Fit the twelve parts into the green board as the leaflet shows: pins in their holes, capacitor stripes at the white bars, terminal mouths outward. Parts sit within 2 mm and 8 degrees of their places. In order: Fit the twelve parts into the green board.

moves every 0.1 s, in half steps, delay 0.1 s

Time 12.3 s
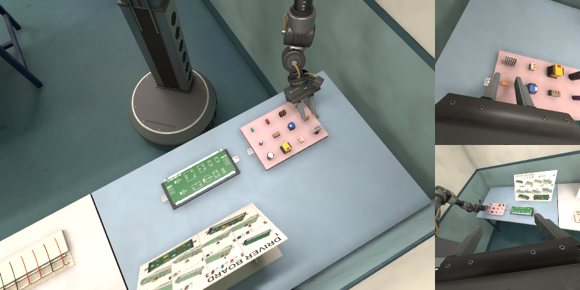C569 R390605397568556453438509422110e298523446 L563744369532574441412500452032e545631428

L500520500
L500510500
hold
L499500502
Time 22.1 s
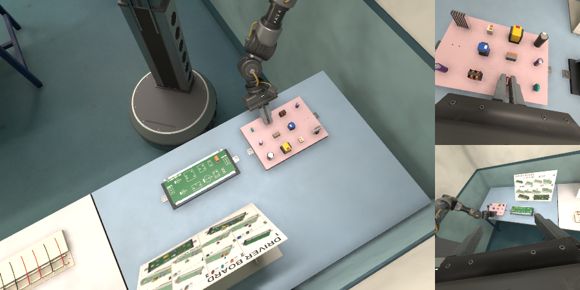C569 R390605397568556453438509422110e298523446 L527749367531576443412500452008e541644431

hold
L500498500
L500488500
L497474498
L488460493
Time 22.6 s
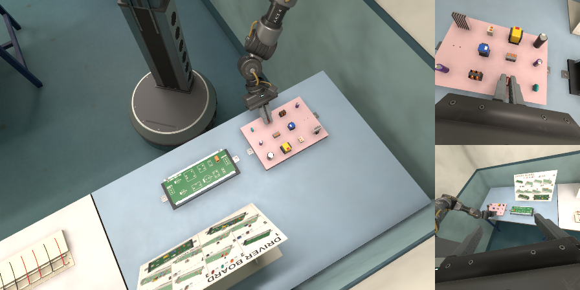C569 R390605397568556453438509422110e298523446 L527747367531576443412500452008e541643430

L479454485
L458456469
L439466455
L426480445
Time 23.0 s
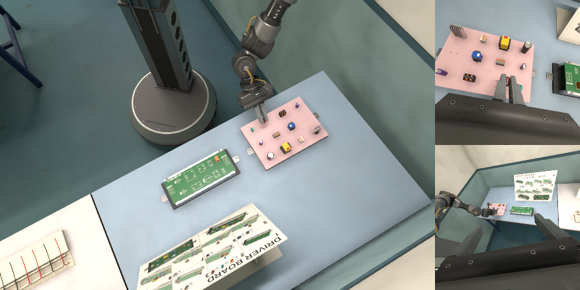C569 R390605397568556453438509422110e298523446 L520738362531576443412500452008e543638428

L419492440
L416498438
L414500437
L414500437
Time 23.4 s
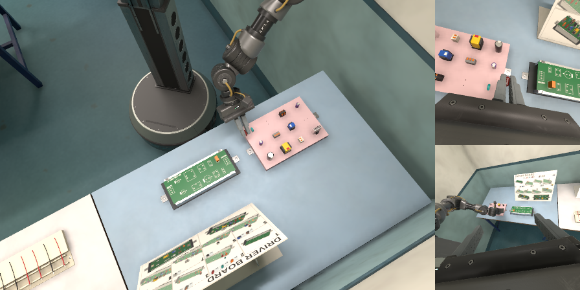C569 R390605397568556453438509422110e298523446 L504737350532576443412501452008e536649424

L414500437
L420500443
L425500446
L434502452499500502500
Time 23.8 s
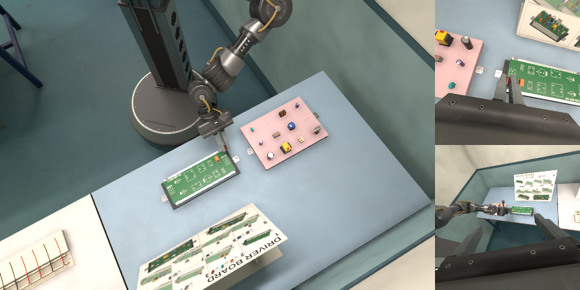C569 R390605397568556453438509422110e298523446 L486737337531576443412501452008e524663417

L444506461
L460512470
L472518480
L485520490
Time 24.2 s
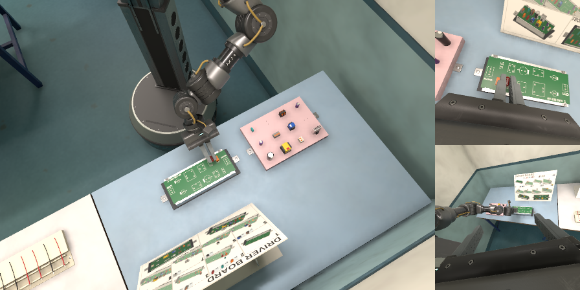C569 R390605397568556453438509422110e298523446 L476739329531576443412500452008e514670409

L495518497
L500510500
hold
hold
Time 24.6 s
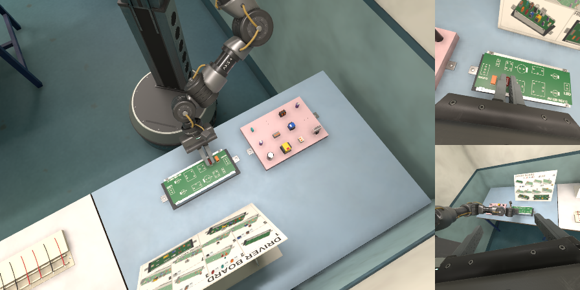C569 R390605397568556453438509422110e298523446 L475742328531576443412500452008e511671407

hold
L500504500
L500506500
L500506500
L500506500
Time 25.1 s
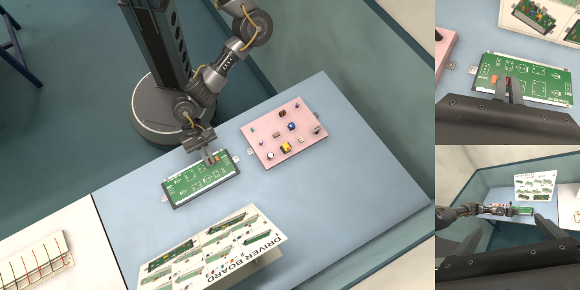C569 R390605397568556453438509422110e298523446 L475742328531576443412500452008e511671407

L499506502
L499504502
L500504500
L500504500
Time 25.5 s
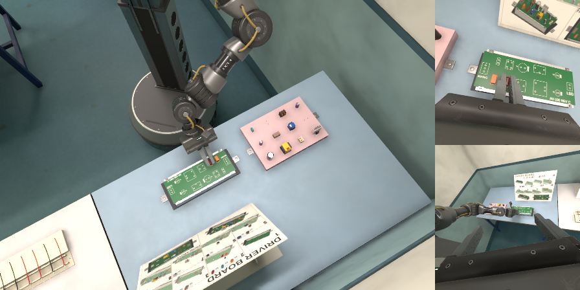C569 R390605397568556453438509422110e298523446 L475744328531576443412500452008e511671407

hold
hold
L500500500
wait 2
L500502500
L500504500500500500510
L500502500500500500506
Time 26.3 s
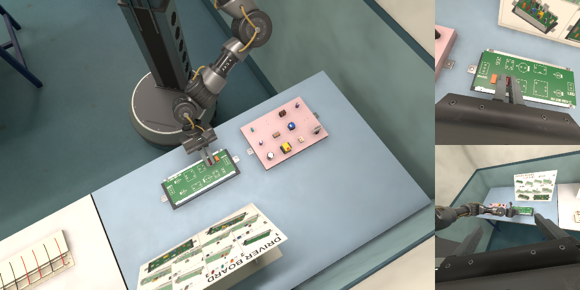C569 R390605397568556453438509422110e298523446 L475744328531576443412500452008e510671407

hold
hold
L499498502
L502480504
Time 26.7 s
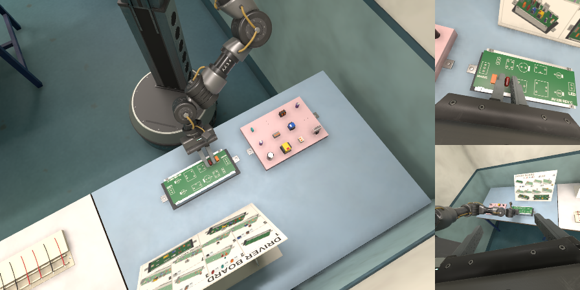C569 R390605397568556453438509422110e298523446 L475745328531576443412500452014e510671407

L511462509
L539464529
L564480549500500500506
L579492563
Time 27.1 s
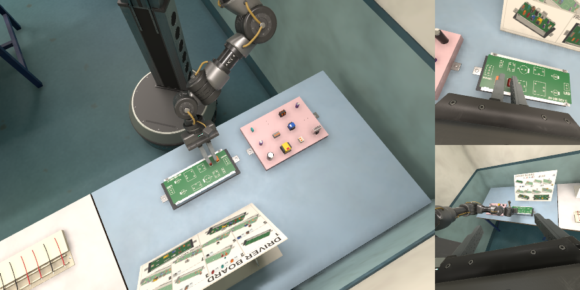C569 R389605397568556453438509422110e298523446 L478739331531576443412500452014e515669410

L582498565
L580500564
L579500563
L573502560
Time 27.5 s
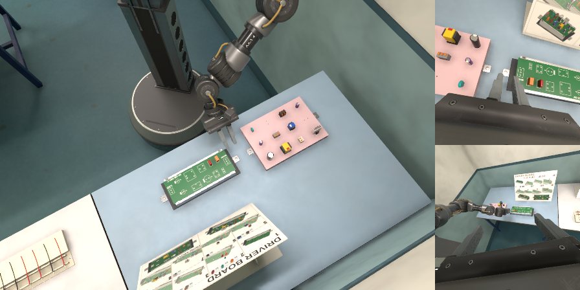C569 R390605397568556453438509422110e298523446 L495738344531576443412500452020e530657419

L568508557499500497500
L559518549
L547526539
L530534523500500500500
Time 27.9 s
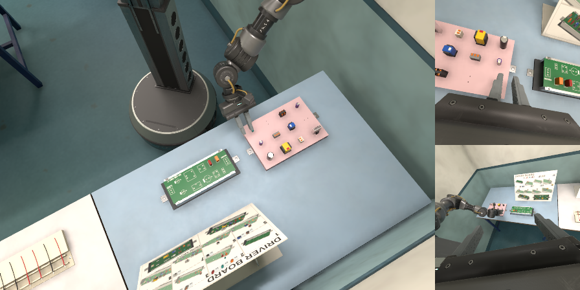C569 R390605397568556453438509422110e298523446 L509740356531575442412500452020e537647423

L511536509
L502532504
L500520500
L500510500
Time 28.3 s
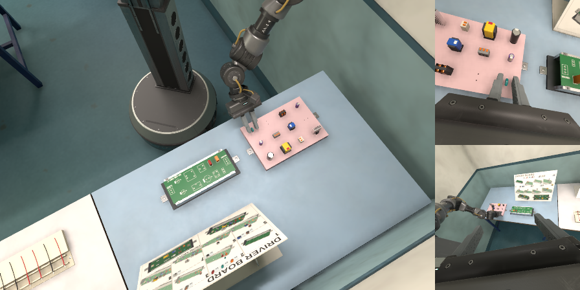C569 R390605397568556453438509422110e298523446 L513747359531576442412500453020e537650425

hold
hold
hold
hold
L500500500500500500480
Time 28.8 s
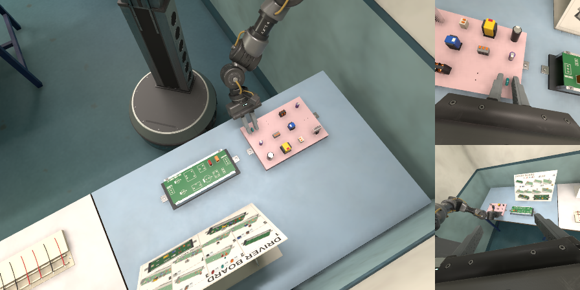C569 R390605397568556453438509422110e298523446 L513748359531575442412500452020e536651425

hold
hold
hold
hold
